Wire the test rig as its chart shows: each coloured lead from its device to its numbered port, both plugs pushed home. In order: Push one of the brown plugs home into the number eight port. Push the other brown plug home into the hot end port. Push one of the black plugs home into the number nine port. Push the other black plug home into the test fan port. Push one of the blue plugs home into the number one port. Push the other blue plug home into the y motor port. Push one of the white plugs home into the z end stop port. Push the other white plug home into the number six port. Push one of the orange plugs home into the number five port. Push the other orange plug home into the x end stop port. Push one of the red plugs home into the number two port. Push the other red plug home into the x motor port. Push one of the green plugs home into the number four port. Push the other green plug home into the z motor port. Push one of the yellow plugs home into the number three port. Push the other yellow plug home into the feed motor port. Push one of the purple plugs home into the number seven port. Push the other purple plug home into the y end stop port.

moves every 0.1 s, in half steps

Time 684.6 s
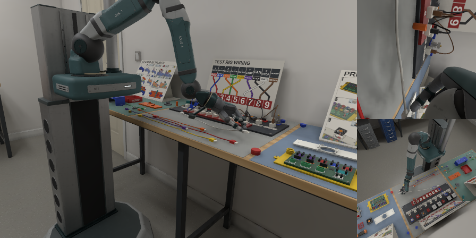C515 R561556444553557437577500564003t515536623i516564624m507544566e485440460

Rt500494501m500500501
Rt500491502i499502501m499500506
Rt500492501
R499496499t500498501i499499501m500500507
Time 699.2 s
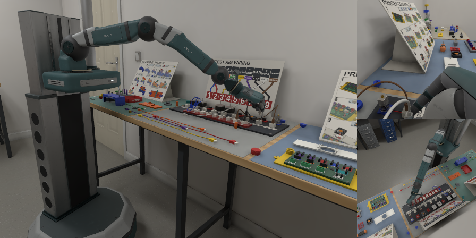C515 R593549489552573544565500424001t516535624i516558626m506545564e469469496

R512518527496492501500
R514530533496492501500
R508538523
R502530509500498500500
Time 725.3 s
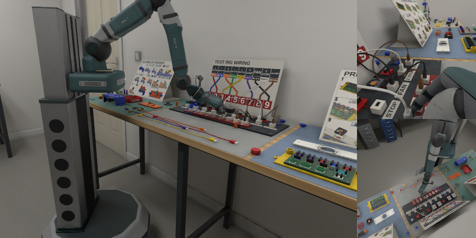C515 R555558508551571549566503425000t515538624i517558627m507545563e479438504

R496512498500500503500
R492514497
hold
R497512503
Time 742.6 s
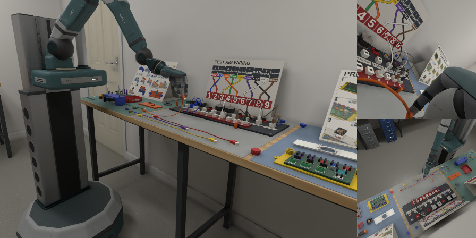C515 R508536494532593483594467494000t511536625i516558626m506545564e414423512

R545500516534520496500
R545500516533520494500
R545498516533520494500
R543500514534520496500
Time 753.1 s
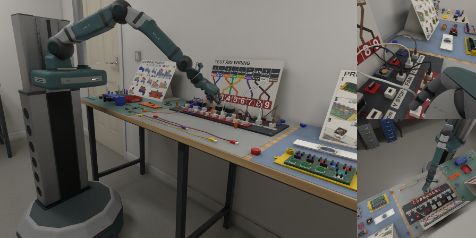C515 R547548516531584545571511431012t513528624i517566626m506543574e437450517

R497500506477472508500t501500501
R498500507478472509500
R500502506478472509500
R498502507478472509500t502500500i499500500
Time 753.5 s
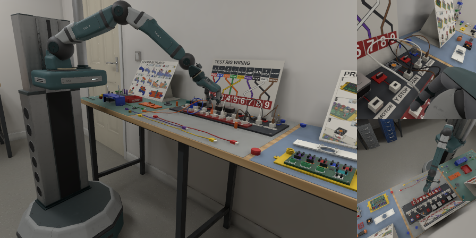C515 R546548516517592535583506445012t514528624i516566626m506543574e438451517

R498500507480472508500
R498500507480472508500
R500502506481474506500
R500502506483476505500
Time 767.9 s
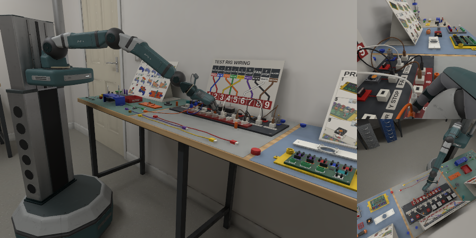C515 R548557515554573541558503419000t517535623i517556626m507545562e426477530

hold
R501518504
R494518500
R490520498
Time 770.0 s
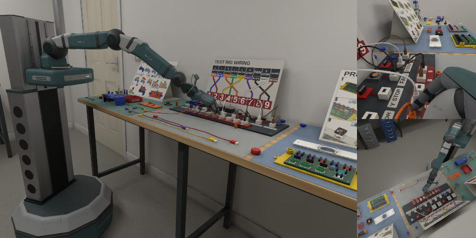C515 R548558516553574542558504419008t516531624i516562625m507545563e426478531

R488478490500502500500t500498501i499504500m500500506
R477456481t499500501i499501500m500498506
R473434479500504500500m499500507
R474428481
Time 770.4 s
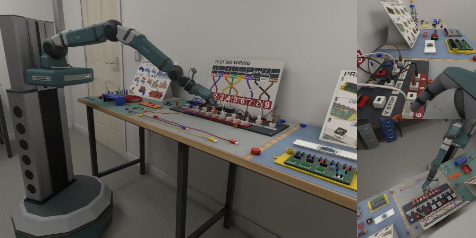C515 R544549512554573541557504418009t515530625i515565625m506543571e424468530

R481434485500502500500
R486448491m500501502
R493470495
R497490500501500501500
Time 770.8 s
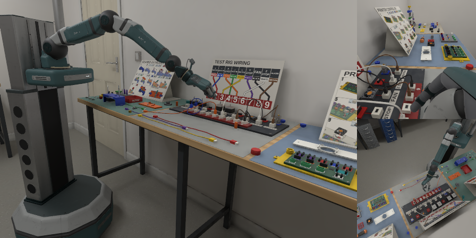C515 R542540510555574540556503417009t515530625i515565625m506543574e420458529

hold
hold
R486500502504502507500
R472498505511506515500
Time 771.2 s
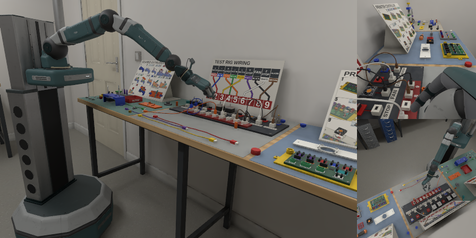C515 R541540511553574541555506417009t515530625i515564625m506544574e420457529

R457496507516510523500
R450496511519512526500
R446496512519512529500
R444496511519514532500
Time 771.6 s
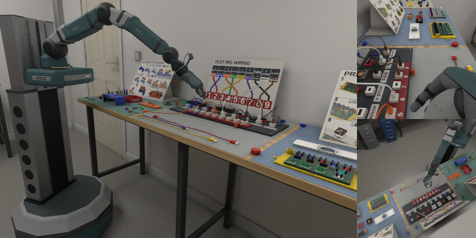C515 R529539513542578547544527414009t515530625i515564625m506544574e417450530

R444496511519514532500
R444496511519514532500
R443498512516516532500
R443496512516516532500
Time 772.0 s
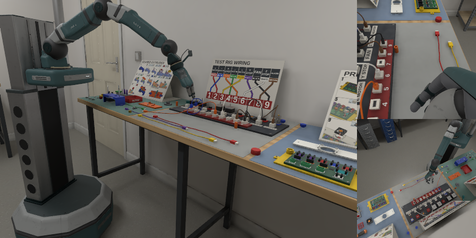C515 R517539515531580552526546415009t515530625i515564625m506544574e414445530

R443496512514516533500
R444496511514516533500
R444498511513516534500
R444498511513518534500
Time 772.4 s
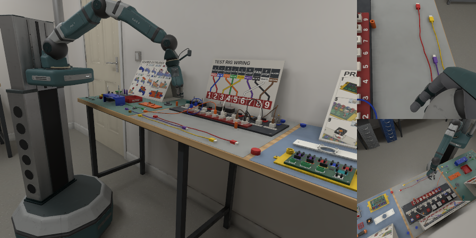C515 R505538517518580557504557418009t515530625i515564625m506544574e412442530

R444496511511518533500
R443496512510518534500
R443498512510516534500
R444498511507516534500
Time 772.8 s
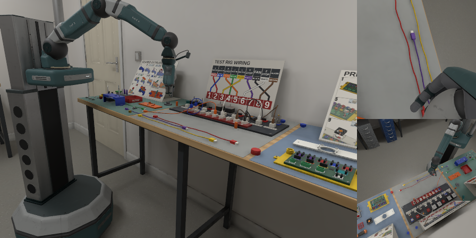C515 R493537520507580560480560423009t515530625i515564625m506544574e412442530

R444498511507518534500
R444498511506518536500
R443498512506516536500
R443498512504516537500
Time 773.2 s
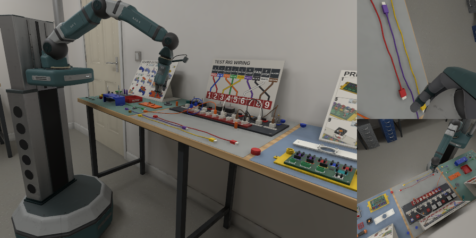C515 R481537522496578563456555429009t515530625i515564625m506544574e413443530

R443498512503516535500
R444500513503516535500
R444500513501516537500
R444498513501514537500
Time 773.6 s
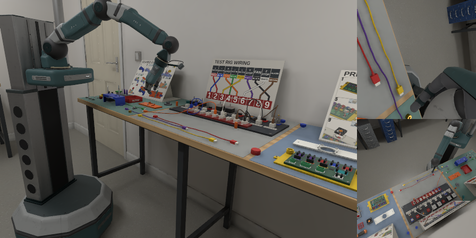C515 R468536524484575564436542435009t515530625i515564625m506544574e414445530

R444498513499514537500
R444500513499514537500
R449500512499512534500
R454498510499510531500
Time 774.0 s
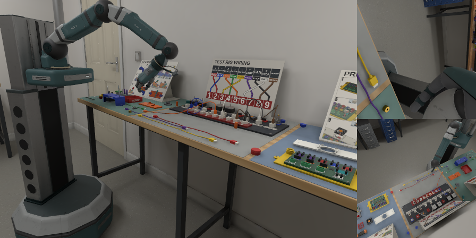C515 R457536526472571565422523441009t515530625i515564625m506544574e415447530

R461498508499508525500
R470500509498506521500
R483500505
hold
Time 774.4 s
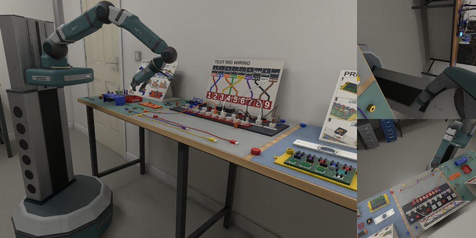C515 R451536528466568565418513444009t515530625i515564625m506544574e416449530

hold
hold
B503500498
B512500491
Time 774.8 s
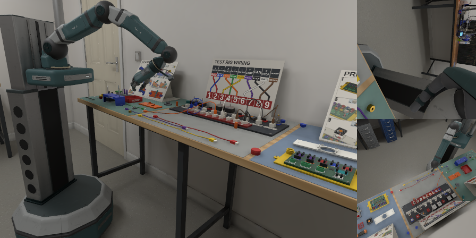C515 R452535527466568565418513444009t515530625i515564625m506544574e416448529

B525500480
B538499468
B549498459
B558497453
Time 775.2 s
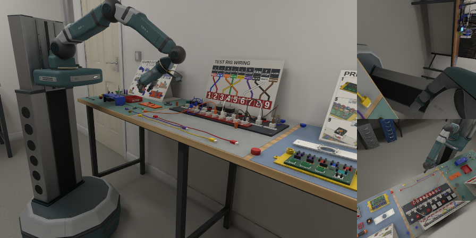C515 R464535510473568568413513452009t515530625i515564625m506544574e427448518

R500500497 B564497449
B567497447
B567497447
R499500499 B564497448
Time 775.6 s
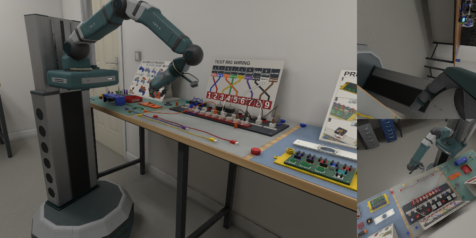C515 R480535484482568571408513464009t515530625i515564625m506544574e446448494

B558497453
B549498460
B539499470
B526499480
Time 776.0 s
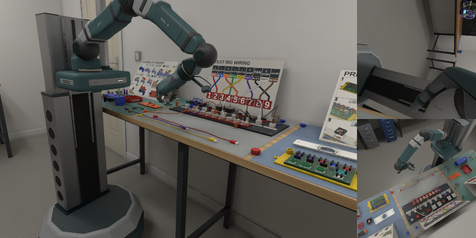C515 R492536458491568573404513476009t515530625i515564625m506544574e458448474

R498498504 B513499490
hold
hold
hold
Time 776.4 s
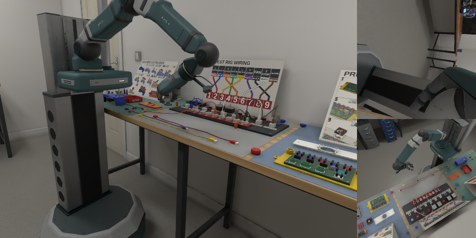C515 R492535456492568573404513477009t515530625i515564625m506544574e460448471

hold
hold
hold
R490500528501496501500 B500500500
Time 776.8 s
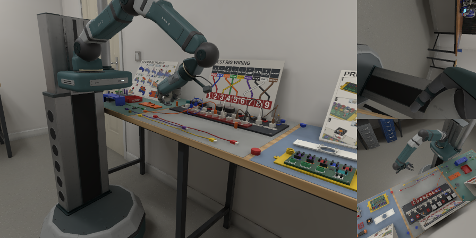C515 R492535456492568573404513477009t515530625i515564625m506544574e460448471

R479500557500492503500
R471500587500486503500
R466498599501482504500
R465500606501480504500
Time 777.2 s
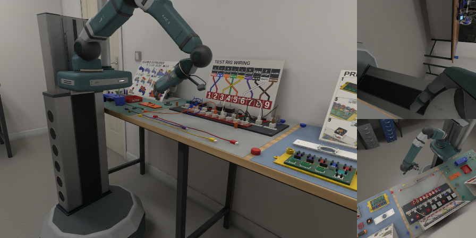C515 R486536474482567572406511467009t515530625i515564625m506544574e459440479

R463500608500478506500
R462500609500474506500
R463498610501472507500
R463498610500468506500
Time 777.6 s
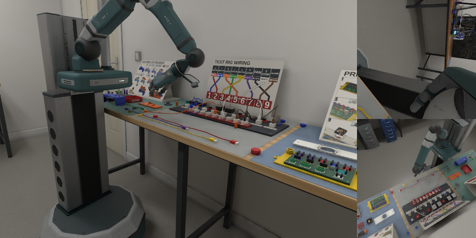C515 R477536496467567567414507450009t515530625i515564625m506544574e458432493

R463500610500466506500
R462500609501464504500
R465500606500462506500
R466502602500460506500
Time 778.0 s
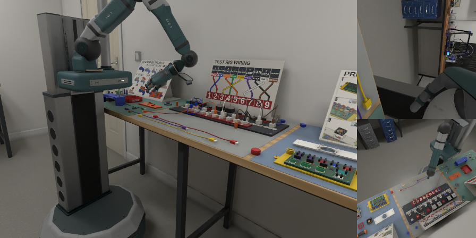C515 R468536518448566555429503429009t515530625i515564625m506544574e458428510

R469508599498460504500
R471524595498460504500
R471544589498462504500
R476564574500468503500
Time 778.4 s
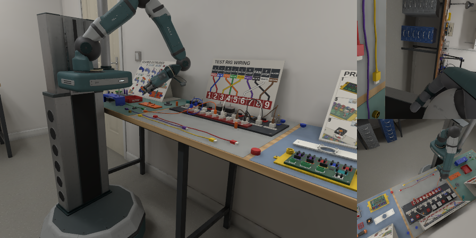C515 R461542537433565537452500412009t515530625i515564625m506544574e458431528

R481574559500474503500
R487568539500482500500
R492554527500488500500
R497530511
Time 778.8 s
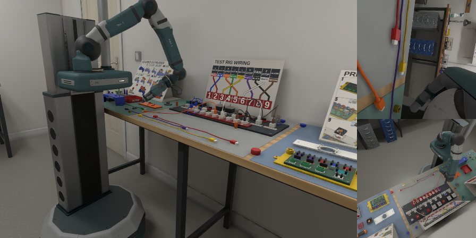C515 R458555545429564528463500407009t515530625i515564625m506544574e463440540

hold
R501500499
hold
R501504499t500498500i500501500
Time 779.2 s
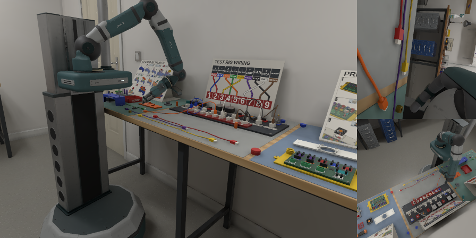C515 R458555545429564528463500407009t515530625i515564625m506544574e463441540

R505526493500502500500
R507550490500504500500
R507560490500504500500
R504554496
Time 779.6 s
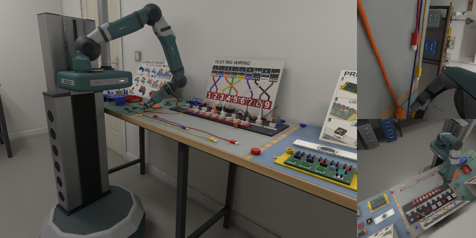C515 R459565543429564530461500408012t515528625i516565625m506544574e468448540

R501532499
R500512500
hold
Ri500501500
Rt501506500i500496500
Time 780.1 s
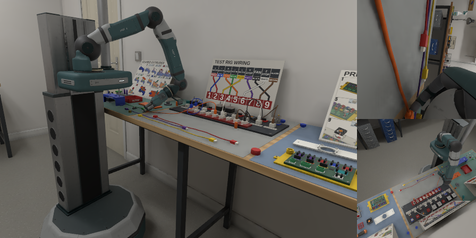C515 R459567543429564530461500408012t514528625i515566625m506544574e469451541

hold
Rt501506500
Rt501506500i501494500
Rt501506500i501493500
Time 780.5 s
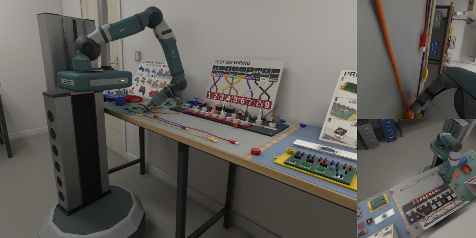C515 R459567543429564530461500408005t514534625i515564626m506544574e469451541

Rt501506500i501492500
Rt500506499i501491499
Rt501503499i501492498
Rt501508497i502487496m500500498
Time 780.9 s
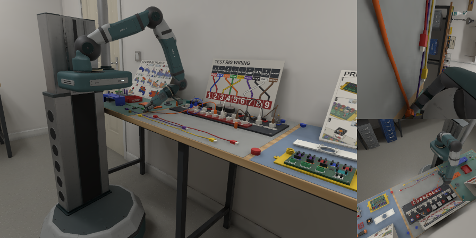C515 R459567543429564530461499408000t515538625i515562627m506544574e469451541

Rt502513495i503482493m500500497
R501500499t502514495i504481493m500500497
R501476499t501514495i503481493m500500497
R506450497503502494500m500500497
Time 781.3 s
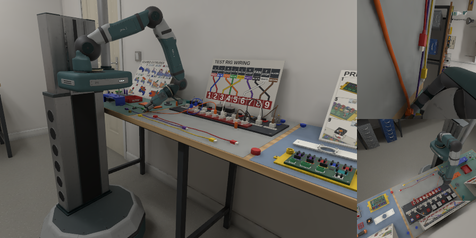C515 R459566543429564530461500408000t515539624i516560626m506544571e468450541

R519432491510502488500t501512496i502484495m500500497
R535432484518504481500t501511496i503485495m500500497
R546448482521504475500t501512496i503484495m500500497
R550466481521502470500t501511496i502486495m500500497
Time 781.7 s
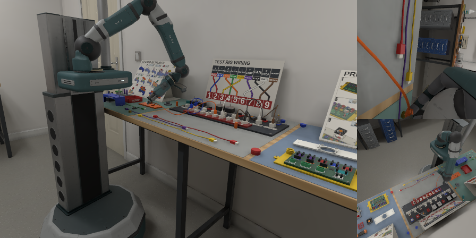C515 R466553541438569539459514410000t515538624i516560626m506544567e461436533

R552476482521502470500t501507498i501490497m500500497
R553480481520500468500m500500497
R553480481518498467500
R553480481517496465500i501491497
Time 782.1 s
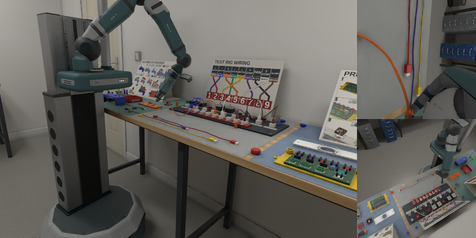C515 R478549538454574549465536414000t515537625i516560626m506544564e456427526

R553480484516494464500
R554480482513494464500
R553480484511494465500
R552480482510492464500
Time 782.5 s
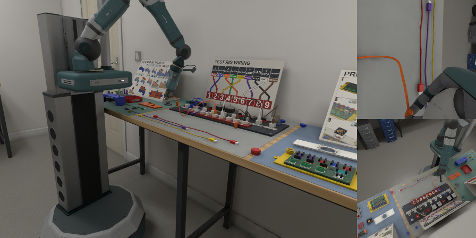C515 R490545534471578556479552417000t515537625i515560626m506544563e449421521

R553482484510490464500
R553480484507490463500
R553480484504490463500
R553480484504490463500
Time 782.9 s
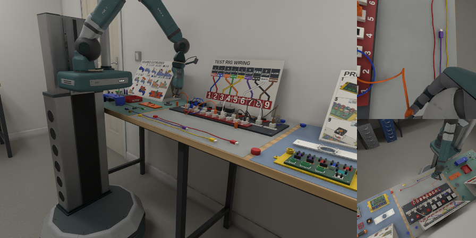C515 R501541531487579559500560420000t515537625i515560626m506544563e444417517

R553482484503490462500t500509497i501490497m500500501
R552482482501490463500t501511497i502489497m500501500
R550482484500488465500t501509497i502490497
R546484485498490469500i501491497
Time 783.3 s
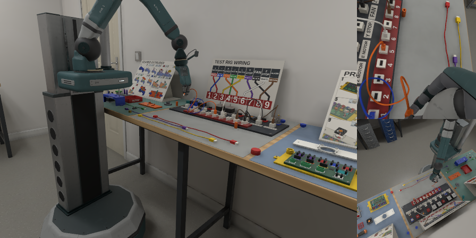C515 R513537528502580560521558422000t515538625i516560626m506545564e441415515

R536488486498492474500t500509497i501489497
R526490490498494480500t500508497i501490497
R514494495t500508498
Rm500500501
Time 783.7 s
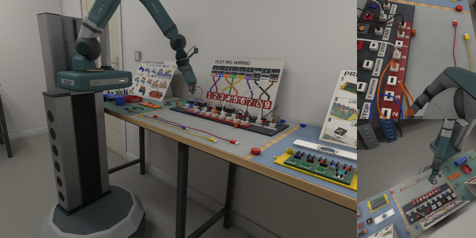C515 R519535526511580560533554422000t515538624i515560626m506545563e440415514

hold
hold
hold
hold
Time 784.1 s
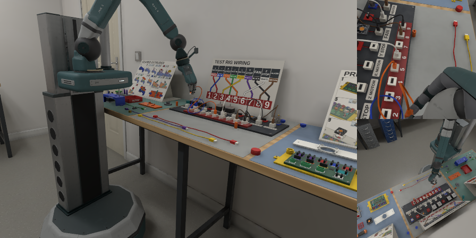C515 R519535526511580560533554422000t515538625i515560626m506545564e440415514

hold
hold
hold
R507500475499504493500
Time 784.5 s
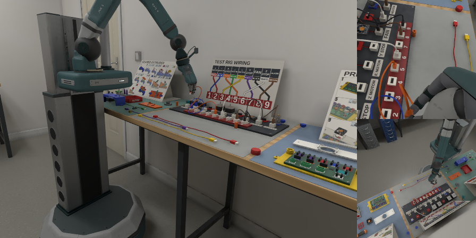C515 R519535526511580560533554422000t515538625i515560626m506545564e440415514

R512500448499508487500
R519500423496510481500
R520500410494510479500
R524502402492512477500t501509497
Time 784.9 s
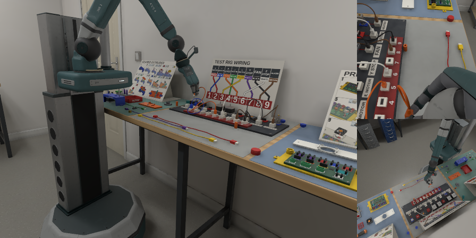C515 R523535513524579557534548419000t515538625i515560626m506545564e440415510

R524502396492512477500t501511496i502488496m500500499
R524500393490512477500t501512496i502487496
R525500392488512475500t501513495i502485495
R524500393487512477500t501515495i502484495
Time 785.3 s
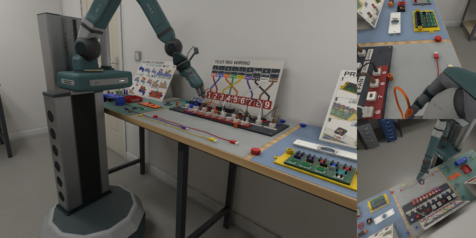C515 R529535492541577550534537414000t515538624i515560626m506545563e442417503

R525502395487512477500t501516494i503483494
R525502395485510478500
R525502392484510480500m500500499
R524500393484510480500t502515495
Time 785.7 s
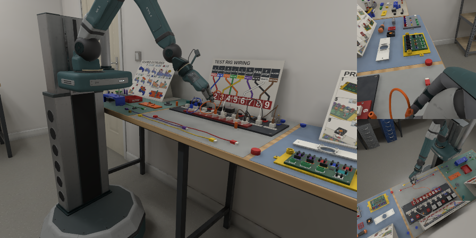C515 R536536471555574539533524409000t515538624i516560626m506545563e446421495

R524500396481508479500
R522500403482508481500
R520502413484508485500
R518502429486506488500
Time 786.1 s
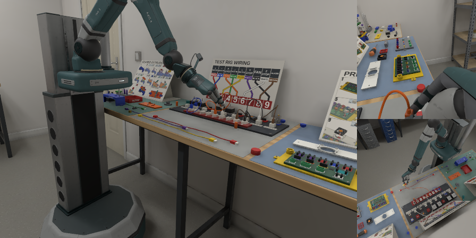C515 R542536452566570527530509405000t515538624i516560626m506545562e450427487

R512500445489504491500t501513495i502485495
R506500468493502493500t501512496i502487496
R499500487497502497500t501507498i501491498
Rt501508498m500500501
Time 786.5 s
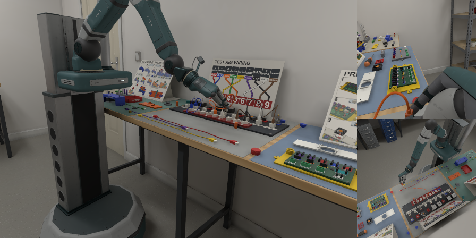C515 R544536444570568523528503404000t515538624i515560627m506545562e452430484

hold
B499500501
B493500506
B482500515
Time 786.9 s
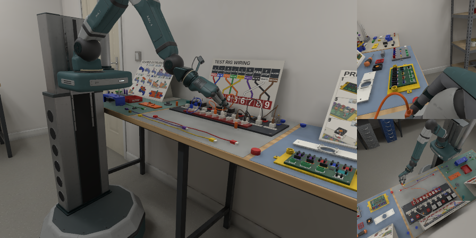C515 R544536445570568523529503404000t515538625i515560627m507545563e451430485

B469499527
R498496504 B456499538
B446498547
R499498501 B439497552
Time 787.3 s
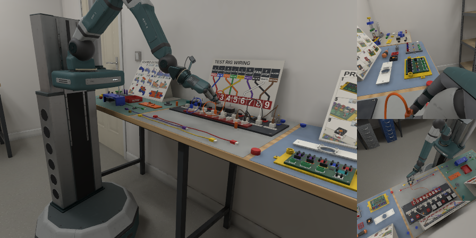C515 R537536471567568530538503407000t515538625i515560627m507545563e441430500

R499498501 B434496558
B432496557
R499500501500500500500 B433497556
B438497552
